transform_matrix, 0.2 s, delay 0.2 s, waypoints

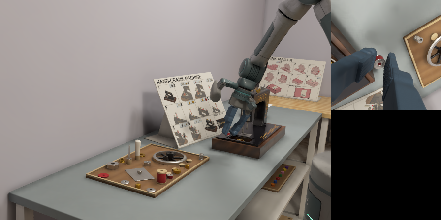R 414 -339 103, 29 9 -95, 88 37 31, 17. Base. Camera 498 1157 521, 10 -97 -23, -99 -11 5
matrix: -0.382 0.876 0.294 0.414 0.924 0.373 0.089 -0.339 -0.032 0.306 -0.952 0.103; gripper: 0.017
base: 0.000 0.000 0.000

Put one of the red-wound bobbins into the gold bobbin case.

matrix: 0.028 0.954 0.298 0.381 0.999 -0.016 -0.043 -0.376 -0.036 0.299 -0.954 0.097
base: 0.001 0.000 0.000
